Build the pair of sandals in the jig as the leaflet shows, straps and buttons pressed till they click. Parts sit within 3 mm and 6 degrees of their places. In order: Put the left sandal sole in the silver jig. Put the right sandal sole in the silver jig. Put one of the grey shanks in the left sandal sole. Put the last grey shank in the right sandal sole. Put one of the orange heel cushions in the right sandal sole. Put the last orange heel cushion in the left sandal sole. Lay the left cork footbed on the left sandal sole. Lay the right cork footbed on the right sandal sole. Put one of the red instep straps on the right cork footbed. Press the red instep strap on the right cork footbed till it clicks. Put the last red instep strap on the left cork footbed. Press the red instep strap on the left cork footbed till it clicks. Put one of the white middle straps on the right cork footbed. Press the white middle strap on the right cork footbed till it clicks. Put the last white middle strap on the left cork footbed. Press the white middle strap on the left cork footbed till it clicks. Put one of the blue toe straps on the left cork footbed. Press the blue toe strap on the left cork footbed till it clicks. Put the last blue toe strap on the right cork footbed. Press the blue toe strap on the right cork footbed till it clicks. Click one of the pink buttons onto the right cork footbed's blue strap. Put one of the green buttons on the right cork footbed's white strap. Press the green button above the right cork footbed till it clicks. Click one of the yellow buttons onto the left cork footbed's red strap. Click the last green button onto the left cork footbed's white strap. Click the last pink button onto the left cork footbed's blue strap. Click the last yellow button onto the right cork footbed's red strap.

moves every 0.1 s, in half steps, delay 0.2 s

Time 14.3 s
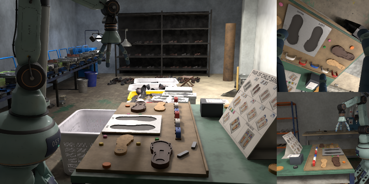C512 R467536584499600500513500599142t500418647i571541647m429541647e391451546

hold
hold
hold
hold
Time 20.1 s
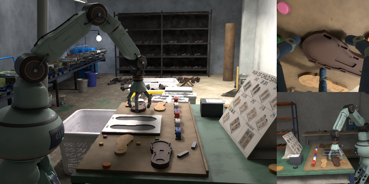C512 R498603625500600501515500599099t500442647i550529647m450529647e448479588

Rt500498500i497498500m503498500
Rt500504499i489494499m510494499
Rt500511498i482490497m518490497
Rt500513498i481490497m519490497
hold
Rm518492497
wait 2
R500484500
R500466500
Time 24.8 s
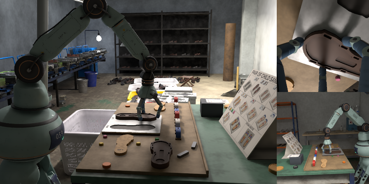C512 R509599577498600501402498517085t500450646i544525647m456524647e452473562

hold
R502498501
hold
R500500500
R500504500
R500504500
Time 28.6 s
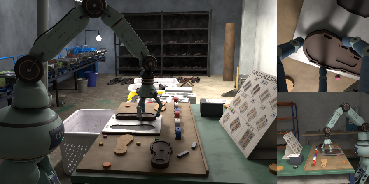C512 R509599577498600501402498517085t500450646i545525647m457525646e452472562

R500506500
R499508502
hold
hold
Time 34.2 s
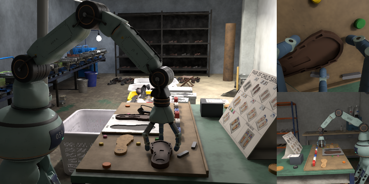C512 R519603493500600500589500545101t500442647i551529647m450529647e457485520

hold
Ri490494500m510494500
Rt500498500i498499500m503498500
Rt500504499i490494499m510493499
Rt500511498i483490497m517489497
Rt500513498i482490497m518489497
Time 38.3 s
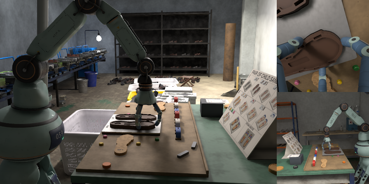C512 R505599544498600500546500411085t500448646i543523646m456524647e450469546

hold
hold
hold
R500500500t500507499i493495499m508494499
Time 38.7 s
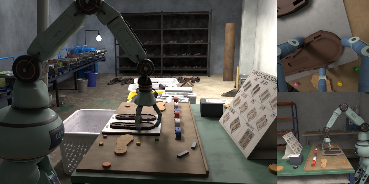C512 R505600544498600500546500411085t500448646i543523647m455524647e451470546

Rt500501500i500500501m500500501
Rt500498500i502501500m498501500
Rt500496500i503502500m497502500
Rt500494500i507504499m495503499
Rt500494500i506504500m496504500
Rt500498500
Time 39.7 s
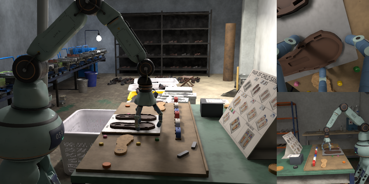C512 R505600544498600500546500411101t500441646i550528647m449529647e451470546

R500486500
R500486500
hold
hold
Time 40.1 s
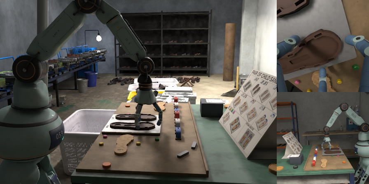C512 R505598544498600500546500411100t500442646i550529647m449529647e450469546

hold
R500482500t500512500i490494500m510495500
R501466498
R509464491498502499500i491495500m510495500
R522472477498504499500m504498500
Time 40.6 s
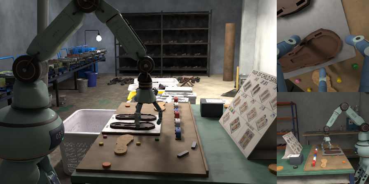C512 R505596544498600500546501411096t500444647i549528647m451528647e448468546

R546484456500508500500i497498500m503498500
R568494438501512498500t500507499i491495498m509495498
R582500422499514497500t500503500i496498499m504498499
R589500414498514495500t500499500i502501500m499500500
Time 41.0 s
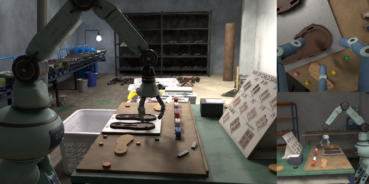C512 R510590539499600499543500410077t500453646i540523647m460523647e448467544

R592500411498516495500t500497501
R592500411498516495500
R593502410498516495500
R591502413500516496500m499501500
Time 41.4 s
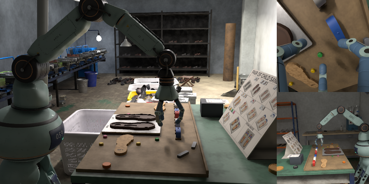C512 R529590521501600499533499406072t500455646i538522646m462522646e457479536

R582502424500514496500
R569504436498512495500
R545518458
R524534478499504497500
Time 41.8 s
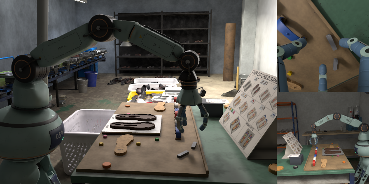C512 R548590502503600499522498402075t500455647i539523646m461523646e467499526

R511536492
R504530497
R500518500
R500508500
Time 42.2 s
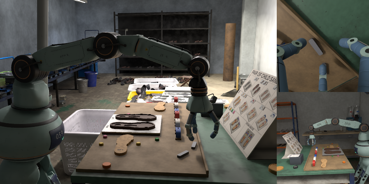C512 R555596496504600498518498402075t500455647i539523646m461523646e471513523

hold
hold
R500512500
R500524500
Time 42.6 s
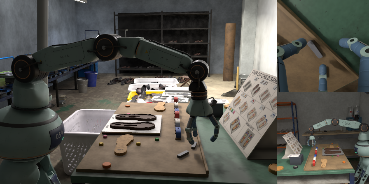C512 R555598496505600498518497402075t500455647i539523646m461523646e471514523

R500528500
R500526500
R500516500
hold
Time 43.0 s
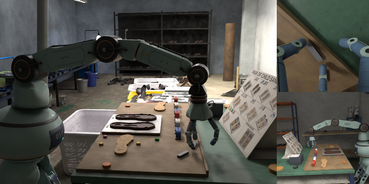C512 R555602496505600498518497402075t500455647i539523646m461523646e472516523

hold
R500502500t500502500i498499500m502499500
R500504500t500506499i494496499m506496499
Rt500507499i492496499m508495499
Rt500507498i493496499m508495499
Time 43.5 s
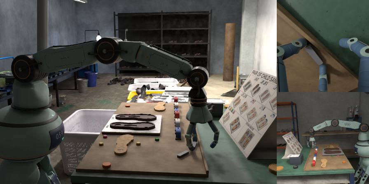C512 R555604496505600498518497402075t500455647i539523646m461523646e472517523

hold
hold
Rt500504499i498499499m503498499
hold
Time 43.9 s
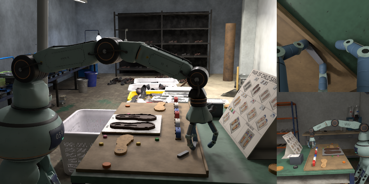C512 R555604496505600498518498402061t500459646i532518645m467519645e472517522

hold
R500496500
R500490500
R500482500
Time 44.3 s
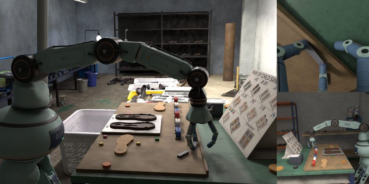C512 R555605496505600498518497402059t500460645i530517645m467520645e472517523

R500478500
R502484501
R500494500t500503499m503496499
R500500500
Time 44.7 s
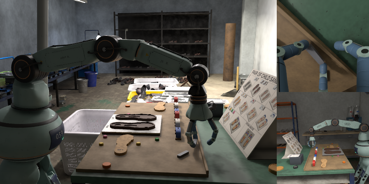C512 R555601496505600498518497402059t500460645i530517645m467520645e472515523

hold
hold
R500484500
R500466500
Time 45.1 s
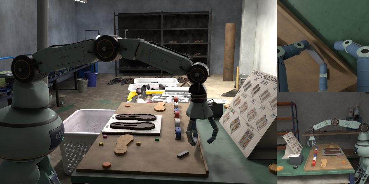C512 R555600496505600498518497402059t500460645i530517645m467520645e472515523

R496450503500498500500
R495446506500496500500
R484462523500486500500
R470482543499474502500
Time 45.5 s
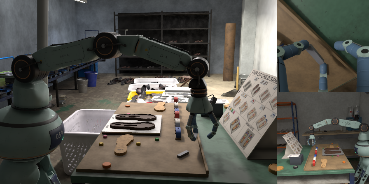C512 R555594496505600498518497402059t500460645i530517645m468520645e471511523

R451494568499462502500
R438498586501450503500m502495499
R432500594501444503500
R430500597501442503500
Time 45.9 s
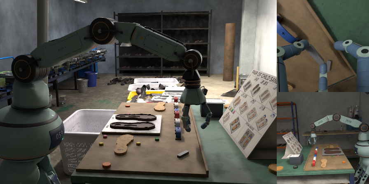C512 R548589505505600498536497407059t500460645i530517645m468520645e466496528

R430500597501442503500
R428500598501442503500
R428500598501442503500
R430500597501442503500
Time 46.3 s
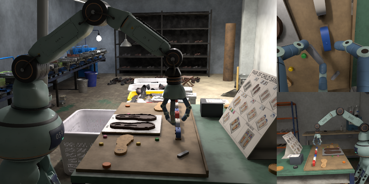C512 R534589526504600500572497431059t500460645i530517645m467519645e458480538

R431500595501444503500
R430500597502442501500
R430500597502442501500
R432500598502444501500
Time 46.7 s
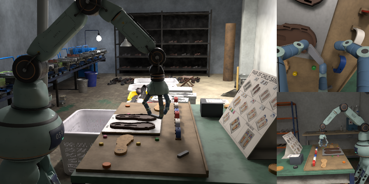C512 R518589548503600502595498468059t500460645i530517645m467519645e450469548

R433500596502444501500
R433500592504446502500
R444502577504454502500
R458508558502464501500
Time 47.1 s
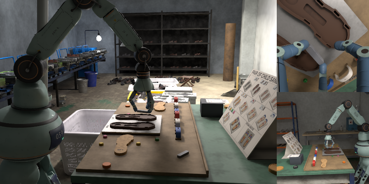C512 R503589569502600503599497511059t500460645i530517645m467519645e442463557

R476524535502478501500
R489538517
R497540505502498501500
R500532500
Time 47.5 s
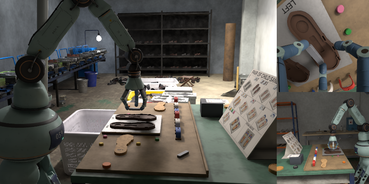C512 R494591583501600505592498538059t500460645i530517645m467519645e440462562

R501516498
hold
R500500500
Rm504496498
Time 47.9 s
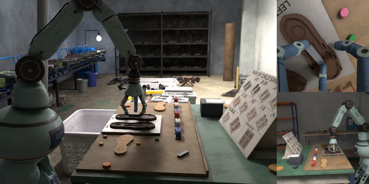C512 R493598583500600505592498539059t500460645i530517645m467519645e444465564

hold
R500502500
R499504502
R499504502
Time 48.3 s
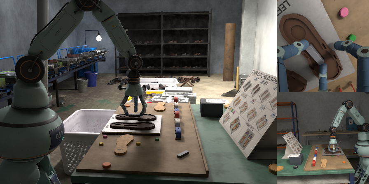C512 R493598583500600505592498539059t500460645i530517645m467519644e444465564

R500504500
R500504500
R500504500
hold
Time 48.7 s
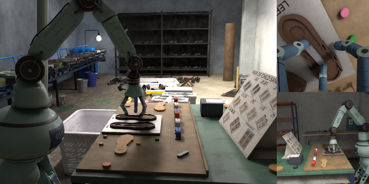C512 R493599584500600505592498539059t500460645i530517645m467520644e444466564

hold
R503500499
R503498499500502500500
hold
R500502500
hold
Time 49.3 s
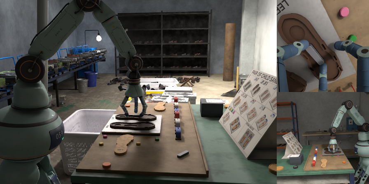C512 R493599583500600505592498538059t500460645i530517645m468520644e444466564

R500502500
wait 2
Rt500502500m501498500
R500500500t500499500m500500501
R500496500t500498502i502501502m498501503
R500494500t500497502m498501502
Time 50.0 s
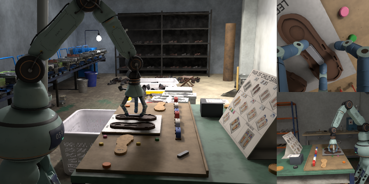C512 R493599583500600505592498538059t500460645i530517645m467520644e444466564

R500488500
R500484500t500499500i503502500m498501500
R500488500t500499500i505503500m497501500
Ri506503500m496501500
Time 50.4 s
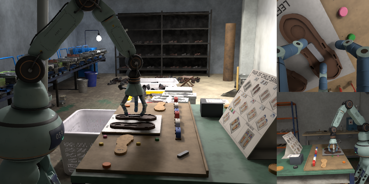C512 R494597583500600505592498538064t500456647i532518646m465521647e443465564

Rt500498500i505503500m497501500
hold
R500498500t500505495i496498493m505497493
R500486500t500510491i490494486m511494486
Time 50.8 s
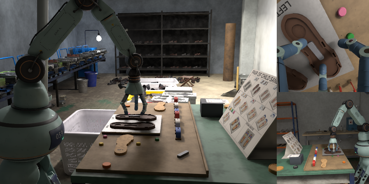C512 R494596583500600505592498538072t500455647i538522646m462522646e443464563

R502474496500498500500t500513487i490494488
R508472484500494500500t500512490i490494492m509495492
R515480465498486499500i491495498m509495498
R527490440499474497500i494497499m505497499
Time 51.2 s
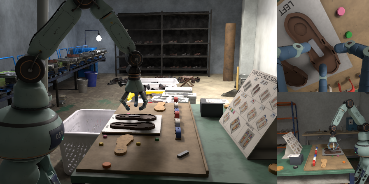C512 R494592583500600505592498539048t500467636i528516634m473516634e441463563

R540496417499466497500t500502500i495497500m504497500
R548500401498460499500t500505500m503498500
R550502393496456498500t500498502i499499500m501499500
R551502391496456498500t500500499i495497498m506497498
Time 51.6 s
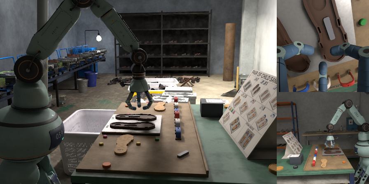C512 R501590568501600505582497557034t500473633i520512633m479512633e442463557

R551500391496456498500t500504500i499500500m501499500
R552500390496454498500t500504498i498499499m502499499
R554500390496454498500t500504500i501501501m499501501
R553500392496456498500
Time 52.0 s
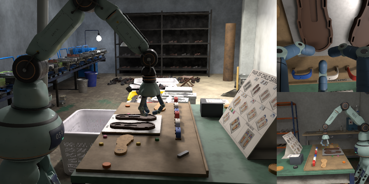C512 R511590544500600504558497581027t500476633i517510632m482510632e447467546

R551500391496456498500
R552500390496454498500
R551500391496454498500i501500500
R553500392496454498500
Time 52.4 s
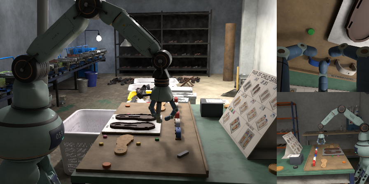C512 R522590520500600503528498596026t500478633i518511633m482511633e453474536

R553500392496456498500
R548500397496458498500
R543502407496462498500
R534508430498470499500
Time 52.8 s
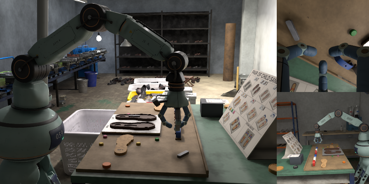C512 R534590496499600501493499600027t500478633i519511633m482511633e460487524

R523518453498480499500
R513536478499490497500
R506552492
R501548498
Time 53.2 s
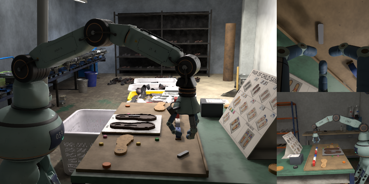C512 R540593482500600500474500596027t500478633i519511633m482511633e464500516

R500534500
R499516502
hold
R500500500
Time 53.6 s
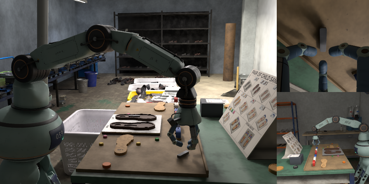C512 R540602482500600500473500596027t500478633i519511633m482511633e466506515

hold
R500502500
R500510500
R499518497
R499522497
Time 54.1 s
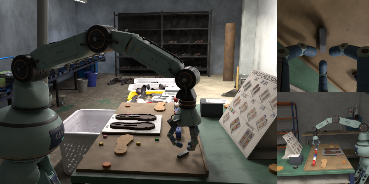C512 R540602482500600500473500596027t500478633i519511633m482511633e466506515

R500520500
R500514500
hold
R500500500
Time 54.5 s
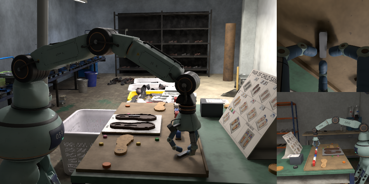C512 R540607482500600500473500596027t500478633i519511633m482511633e467509514

hold
Rt500506500i495497500m505497500
Rt500501499i498499499m501499499
Rt500503498i496498497m504497497
Rt500504500i496498500m504497500
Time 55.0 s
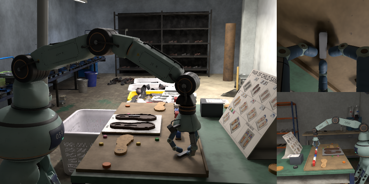C512 R540607482500600500473500596022t500481633i517510633m484510633e467509514

Rt500503501m503498501
Rt500503501m503499501
Rt500499500i500499500
Rt500501499i498498498m502499499
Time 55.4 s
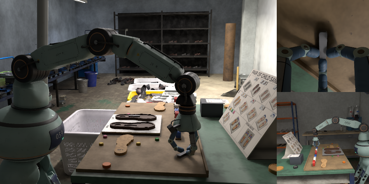C512 R540607482500600500473500596015t500484633i513508633m487507632e467509514

Rt500503498i496497497m503498498
Rt500503498i496498497
Rt500503499i497498498m502499499
hold
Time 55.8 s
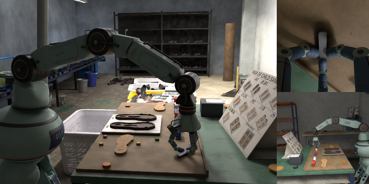C512 R540607482500600500473500596014t500484632i513508633m488507632e467509514

hold
R500484500
R500464500
R497446501500502500500
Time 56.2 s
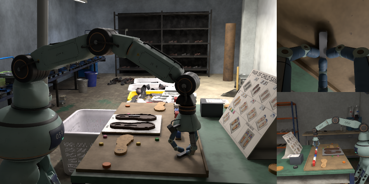C512 R540607482500600500473500596013t500484633i513508632m489507632e467509514

R494440508
R481458524500510500500
R466482546499520502500
R448494570499528502500
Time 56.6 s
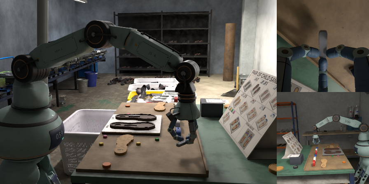C512 R539596483501600500475500597013t500484633i513508632m489506632e465502516

R434498590502536501500
R428498598502540501500t500503498i497496498
R425500604502540501500
R423500603500542500500t500504497i496495497m502499499
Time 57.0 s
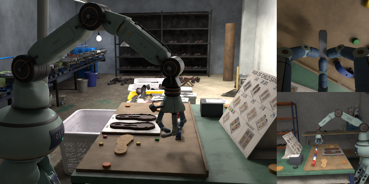C512 R527594499501600500499500600013t500484633i513508632m489506632e459486523

R423500603502542501500
R423500603501542503500
R426500602501542503500
R431500595502538501500
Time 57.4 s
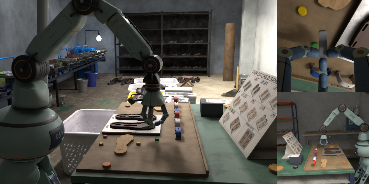C512 R511594522501600500530500595013t500484633i513508633m489507631e451472534

R436502585502534501500
R453510564502526501500
R471520541502516501500
R487528518501508503500t500503498i497495497m501500500
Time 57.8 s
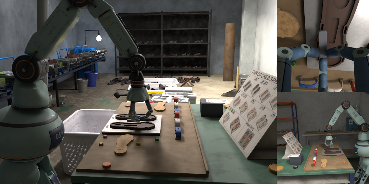C512 R496595542501600499554500584013t500484632i513508633m489507631e443463544

R497528505i498496497m500500501
R500518500502500501500
hold
Ri497496498m501499498
